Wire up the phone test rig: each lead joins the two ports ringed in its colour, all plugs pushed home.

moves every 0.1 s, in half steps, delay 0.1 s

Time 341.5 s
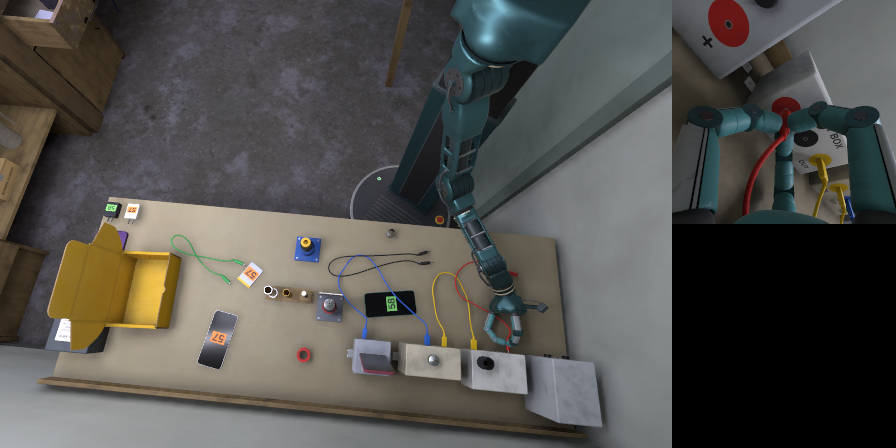C572 R625757240489510401413450505006t500489635i511506636m492505636e590727356

hold
R500502494
hold
hold
hold
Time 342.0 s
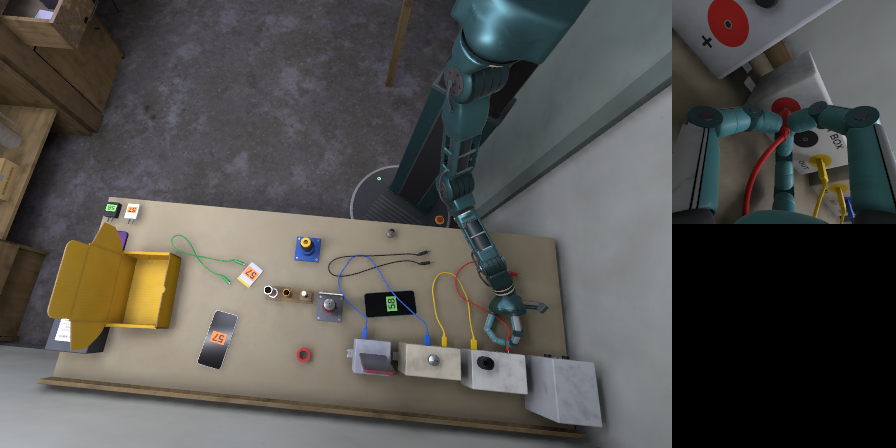C572 R625757239489510401413450505006t500489635i511506636m492505636e590727355

R500504490
R499504482
R499502478
R497502476
R497504474
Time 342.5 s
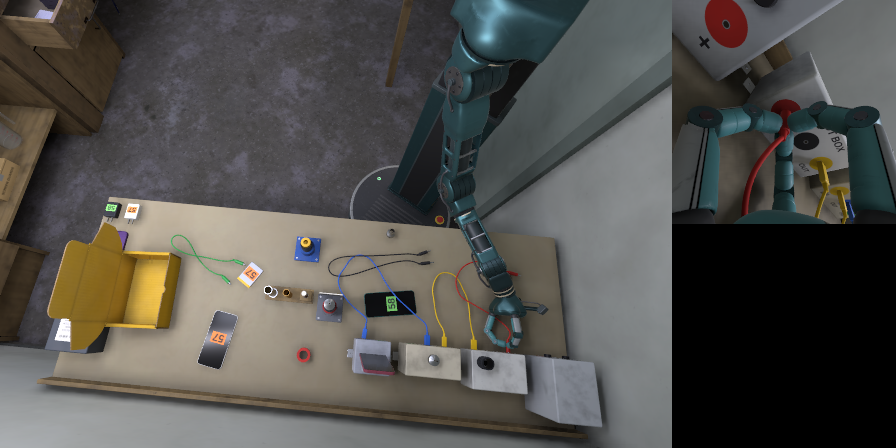C572 R625757238489510401413450505006t500489635i511506636m492505636e590726354

R497504472
R499504472
R499504472
hold
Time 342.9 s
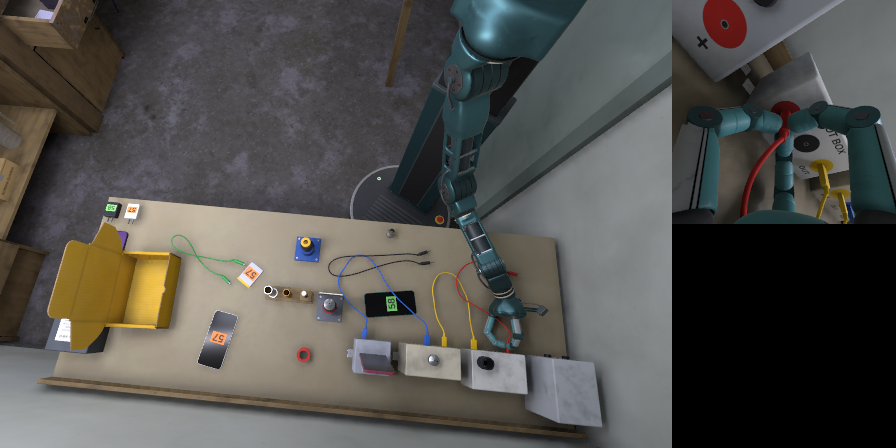C572 R625757237489510401413450505007t500489635i512507635m491505635e591725352

hold
R500502488t500514490i479488483m520489482
R500500500500500500500t500510493i484491489m515491488
R500500500t500504497i494497496m506497496
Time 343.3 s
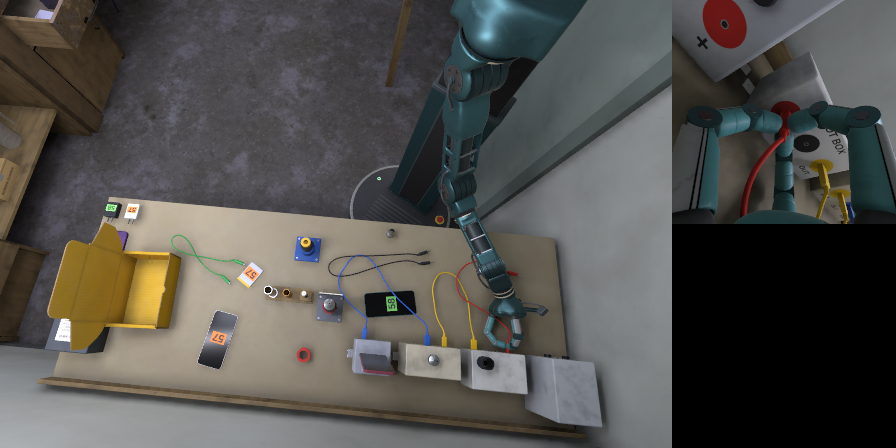C572 R625757237489510401413450505006t500489635i511507635m492505635e591726353

Rt500499500i500500499m500500499
Ri501500500m499501500
Rt500498499i501501499m498501499
Rt500498499i502501499
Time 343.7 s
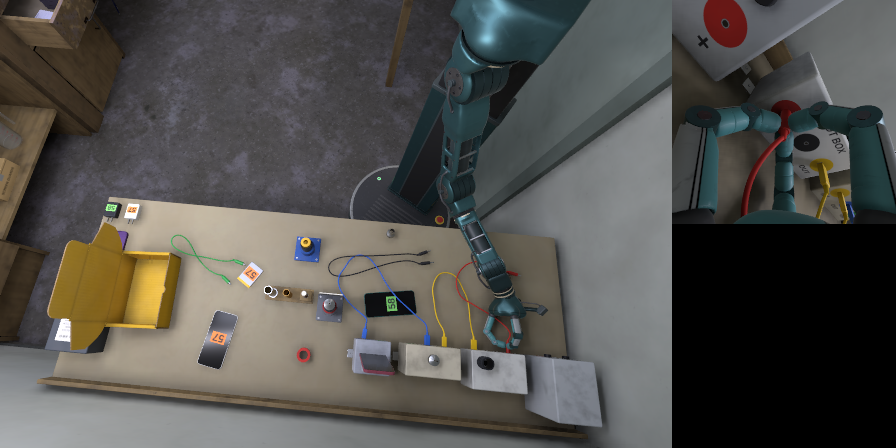C572 R625757238489510401413450505009t500487635i512507635m491505635e590726354

Rt500494500i505503500m494504500
Rt500494501i506503501m493504501
Rt500496502i503502502
Rt500498501m497502501
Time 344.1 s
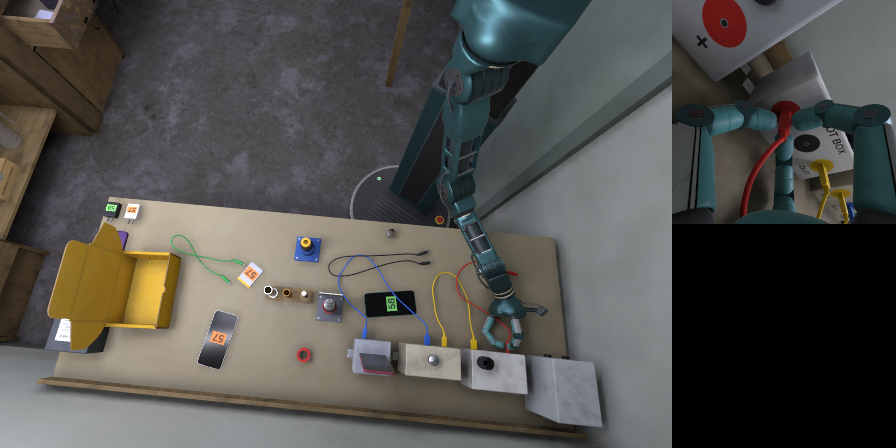C572 R625757237489510401413450505019t500482635i516509635m486508635e590726354

R500500502t500499501i500500501
R502494510
R503486522
R505476538502500500500
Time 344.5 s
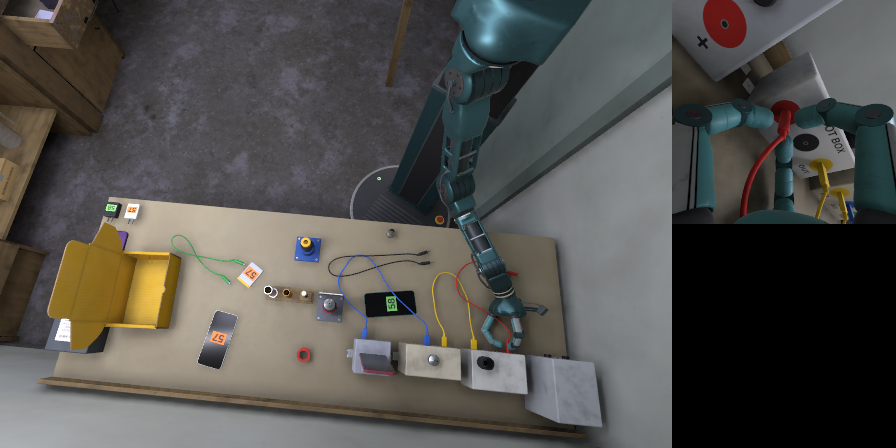C572 R625757238489510401413450504024t500480636i518510636m483510636e590726355

R506472550506500498500
R506472550516500497500
R504476544526500497500
R503482538526500497500
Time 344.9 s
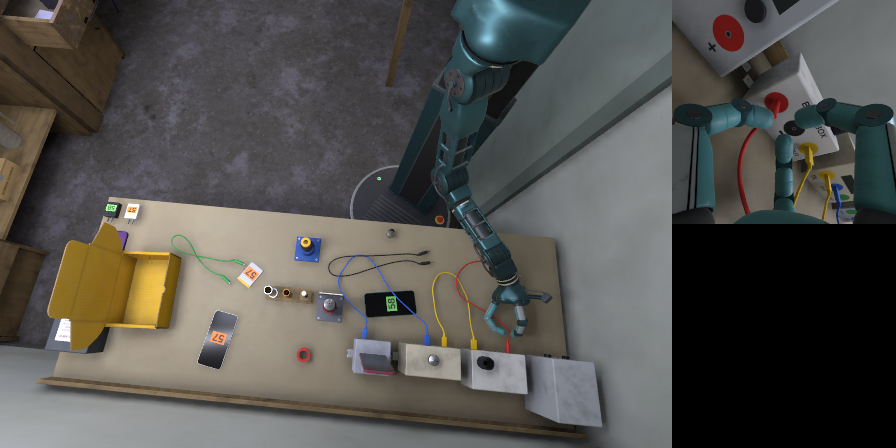C572 R626752248490516402413451501024t500480636i518510636m483510636e587730363

R503486530522500497500
R503492520516500499500
R502494510508500500500
R500496504
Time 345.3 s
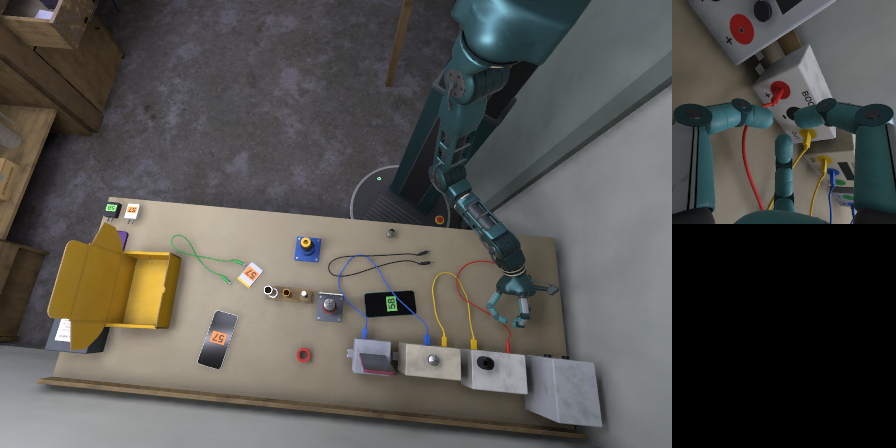C572 R627749254490532406412453493024t500480636i518510636m483510636e587730366

hold
hold
hold
R500498500
R500488500e500486498
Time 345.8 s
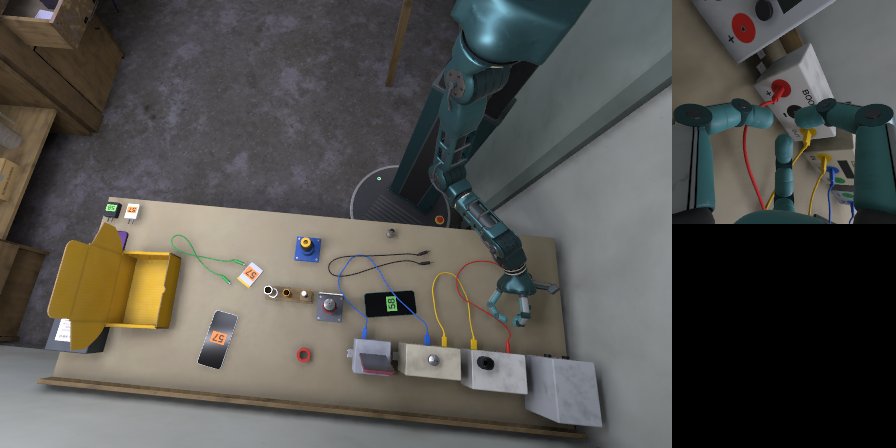C572 R627748255490533406412453493024t500480636i518510636m483510636e587730366

R500472500e500470498
R500458500e502458498
R500450500e502456498
R500446500e502456498
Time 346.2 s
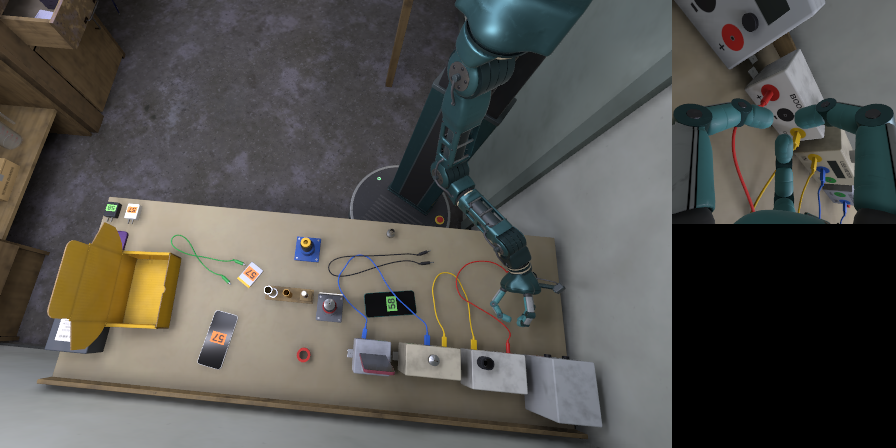C572 R627742255490533406412453493024t500480636i518510636m483510636e587725366

R500450500e502458498
R500456500e500458498
R500460500502500500500e500458500
R500462500e500458500
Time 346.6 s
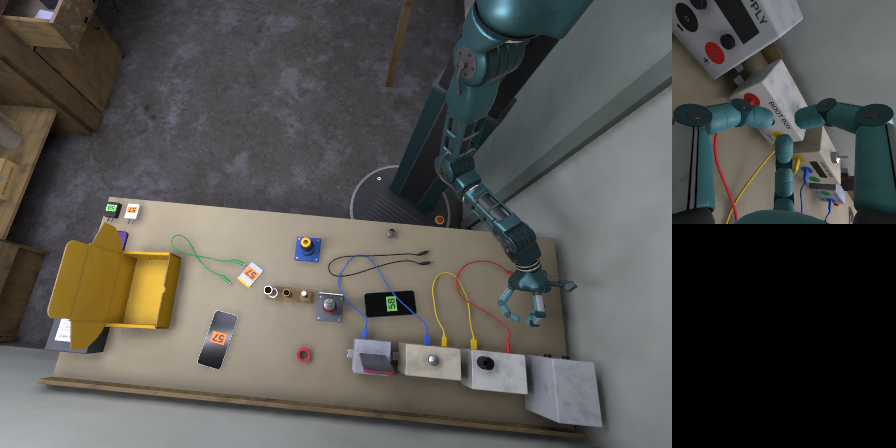C572 R627731255490533406412453493024t500480636i518510636m483510636e587716365

R500460500e500458500
R500460500e500458502
R500460500e500458502
R500460500e500458502
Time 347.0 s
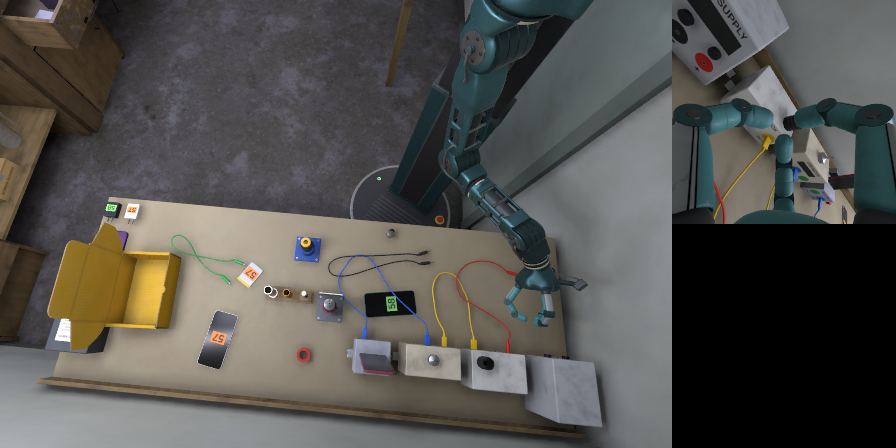C572 R627722255490534406412453492024t500480636i518510636m483510636e587707365

R500466500e500458502
R500478500e498466502
hold
hold
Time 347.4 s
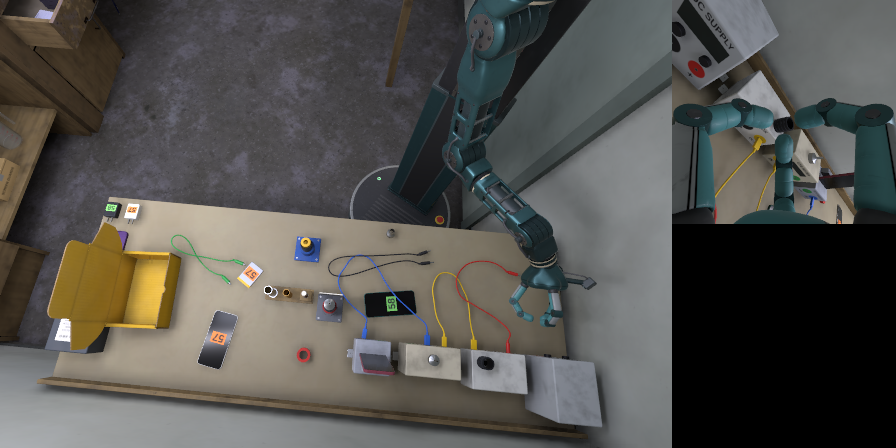C572 R627716255490534406412453492024t500480636i518510636m483510636e587698365

hold
hold
R500504508502498502500
R503510518504494502500
R507520530508486504500
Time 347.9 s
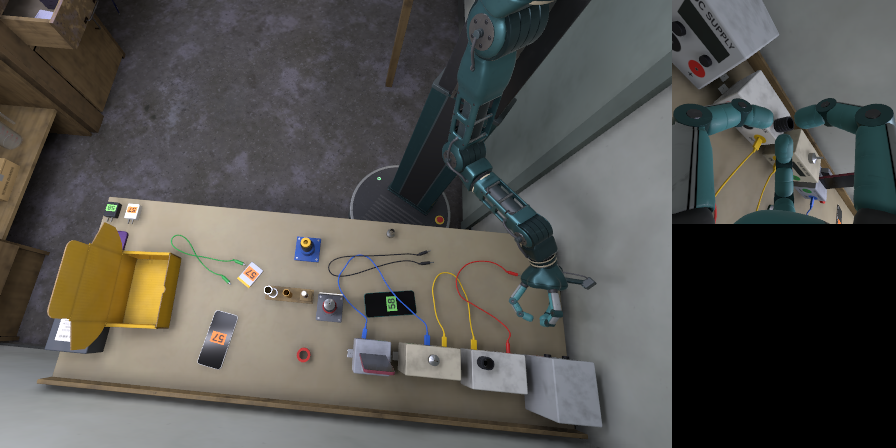C572 R627717255491534407412453492024t500480636i518510636m483510636e587698366

R509524536512480506500
R507528540514474508500
R507530540516470509500
R509530538518470509500
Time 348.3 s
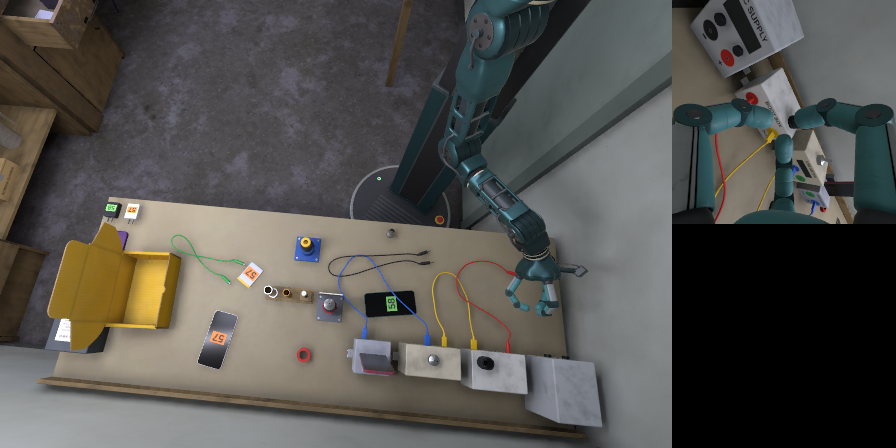C572 R629722263502541409416451476024t500480636i518510636m483510636e584699370

R509526536520470509500
R507524534520470509500
R507524532518470509500
R507524532518470509500
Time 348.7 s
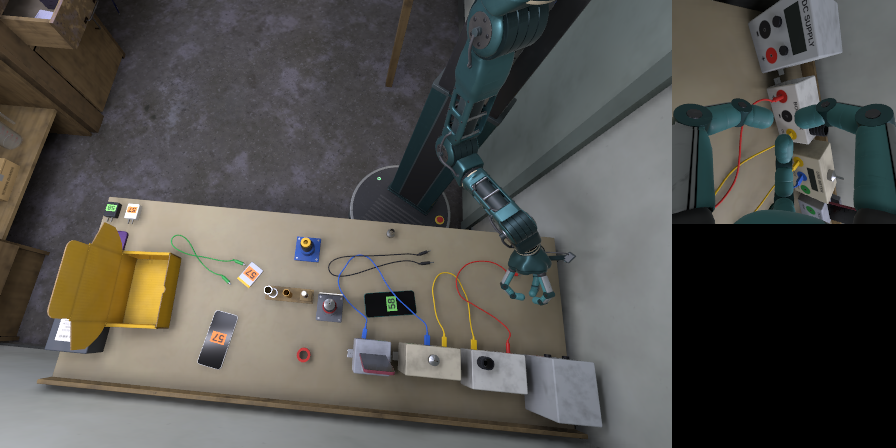C572 R631728271518554418429450451024t500480636i518510636m483510636e583699370

R507524530520470509500
R507524530520470509500
R509524530518470509500
R507526532518470509500
